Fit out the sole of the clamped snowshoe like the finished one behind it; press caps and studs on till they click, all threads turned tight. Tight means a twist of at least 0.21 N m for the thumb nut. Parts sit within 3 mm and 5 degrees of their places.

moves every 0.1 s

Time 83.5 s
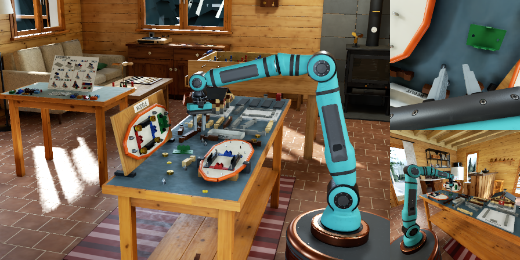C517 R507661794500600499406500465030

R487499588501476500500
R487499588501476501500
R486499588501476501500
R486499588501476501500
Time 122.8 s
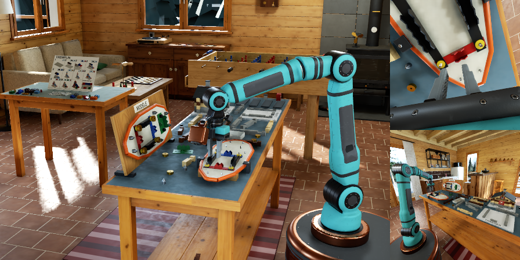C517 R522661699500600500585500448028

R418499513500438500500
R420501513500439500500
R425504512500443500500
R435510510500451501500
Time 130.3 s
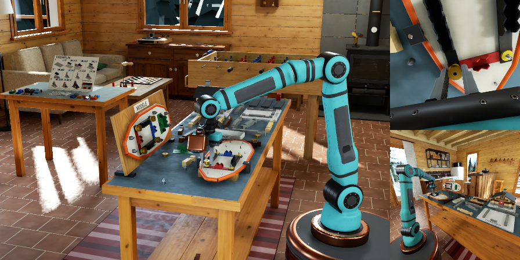C517 R515670703500600500591500458025

R501500501500572500500
R501500500500572500500
R501500500500573500500
R501500500500573500500
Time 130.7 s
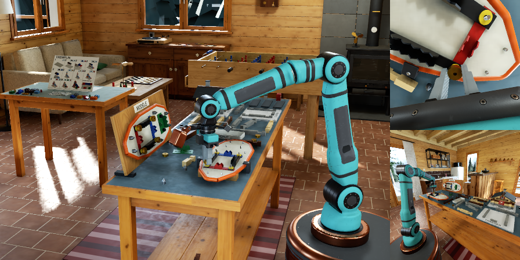C517 R515670703500600500532500405025

R501500500500573500500
R501500500500573500500
R501500500500573500500
R501500500500573500500
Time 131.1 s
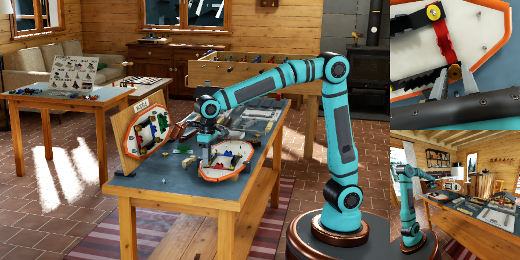C517 R515670703500600500463500407025

R501500501500572500500
R501500501500572500500
R501500501500572500500
R501500501500573500500
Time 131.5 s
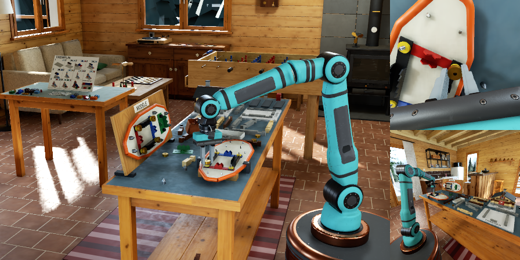C517 R515670703500600500408500462025

R501500501500573500500
R500500501500573500500
R501500501500573500500
R501500501500573500500
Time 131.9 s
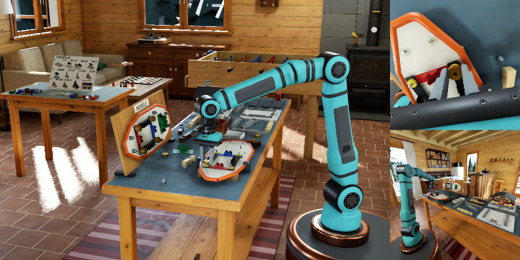C517 R515670703500600500413500549025

R501500501500565500500
R501500501500549500500
R501500501500531500510
R501500501500516500509
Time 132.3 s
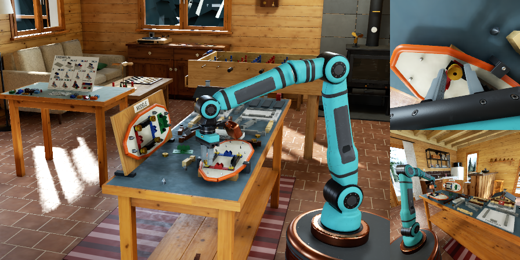C517 R515670703500600500450500587035

hold
hold
R501498500500490500500
R501498501500468500500
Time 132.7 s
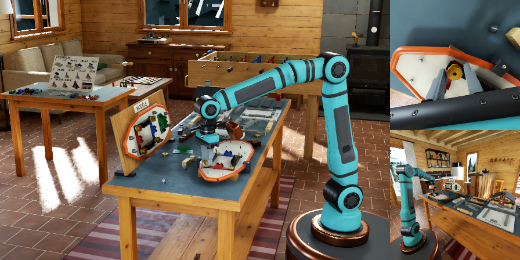C517 R515671703500600500452500588034

R501498501500446500500
R501499501500432500500
R501499500500427500500
R501499500500426500500
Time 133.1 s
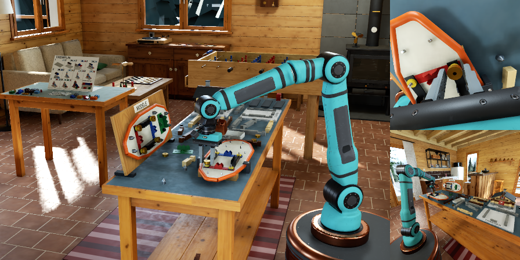C517 R515670704500600500405500531034

R501499500500425500500
R501499500500425501500
R501499500500425501500
R501498501500425501500
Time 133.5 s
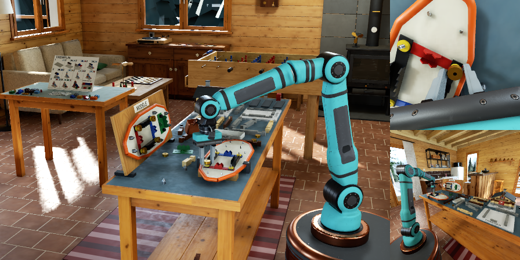C517 R515671703500600500413500450034

R501498501500425500500
R501499501500425500500
R501499500500426500500
R501499500499426501500
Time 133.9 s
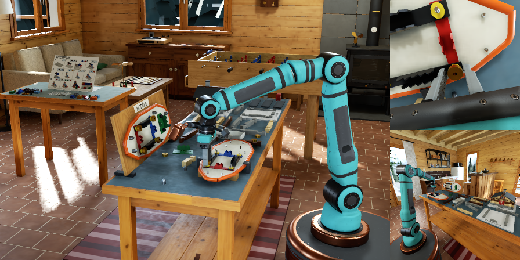C517 R515671703501600501479501402034

R501498500499426501500
R501498501499425500500
R501499501500425500500
R500499501500425500500
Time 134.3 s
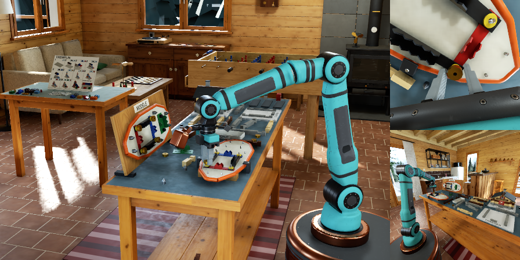C517 R515670703500600500558500419034

R500499500500426500500
R501499500500426500500
R501499500500425500500
R501499501500425500500
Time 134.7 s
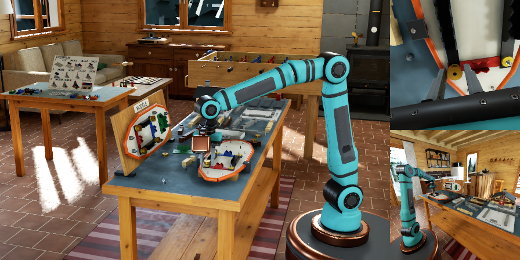C517 R515670703500600500599500489034

R501499501500425500500
R501499501500426499500
R501499500500426499500
R501499500500431499500
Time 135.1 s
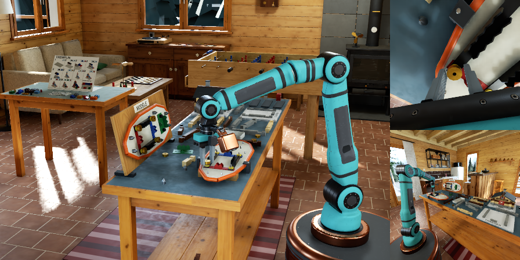C517 R515671703500600500575500566034

R500499500500446500500
R500498501500464500466
R501498501500481500500
hold
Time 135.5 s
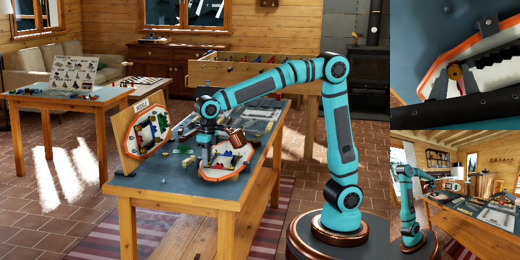C517 R515671703500600500543500591027

hold
hold
hold
R501499501500524500500
R501499501500547500500
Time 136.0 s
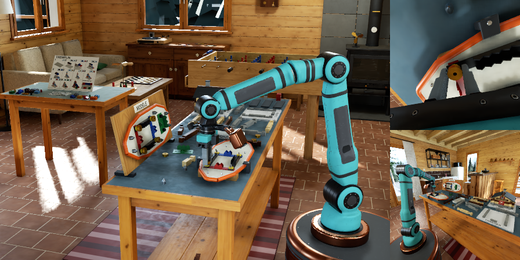C517 R515671703500600500545500589027

R501499501500567500500
R501499501500573500500
R501499501500575500500
R501499501500576500500
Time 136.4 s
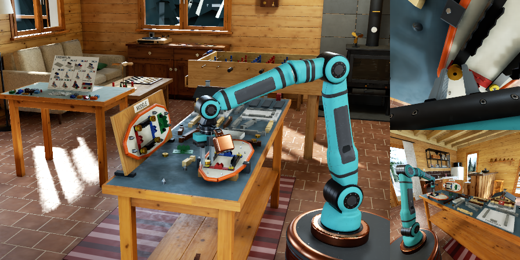C517 R515671703500600500594500534027

R501499501500576500500
R501499501500576500500
R501499501500575500500
R501499501500575500500
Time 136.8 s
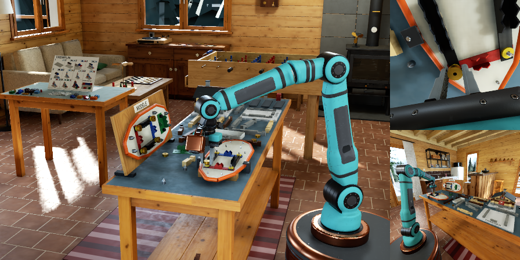C517 R515671703500600500592500462027

R501499501499574500500
R501499501499575500500
R501499501500575500500
R501499501500575500500
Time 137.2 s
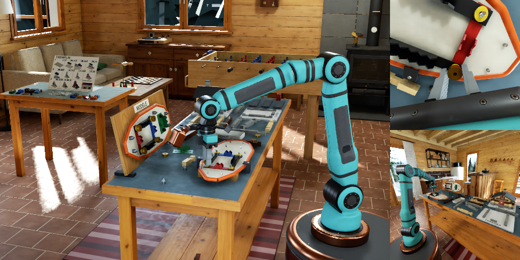C517 R515671703500600500534500406027

R501499501500574500500
R501499501500574500500
R501499501500575500500
R501499501500575500500
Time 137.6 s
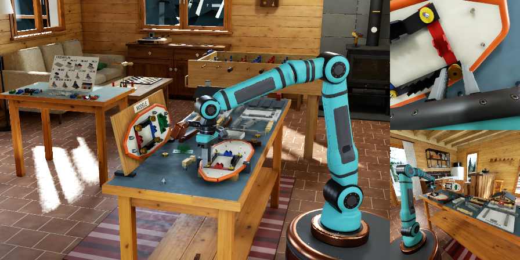C517 R515671703500600500444500417027

R501499501500575500500
R501499501500575500500
R501499501500575500500
R501499501500575500500
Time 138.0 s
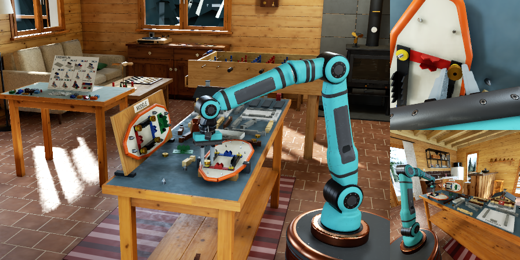C517 R515671703500600500401500486027

R501499501500574500500
R501499501500574500500
R501499501500573500500
R501499501500561500500
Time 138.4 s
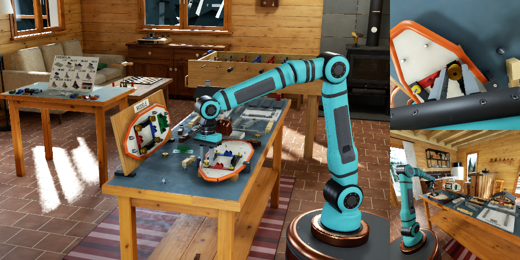C517 R515671703500600500417500555027

R501499501500544500510
R501499501500524500507
R501498501500511500500
hold
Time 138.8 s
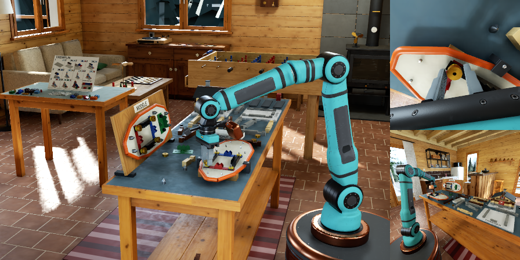C517 R515671704500600500453500588034

R501498500500499500500
R501499500500481500500
R501499500500458500500
R501499500500439500500
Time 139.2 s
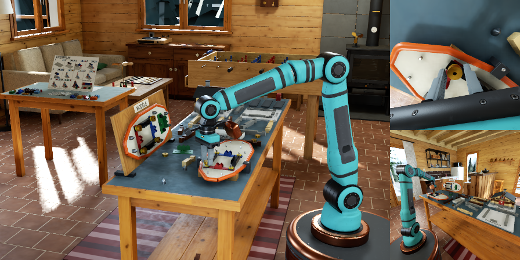C517 R515671703500600500440500580034

R501499501500429500500
R501499501500426500500
R501499501500425500500
R501499500500425500500
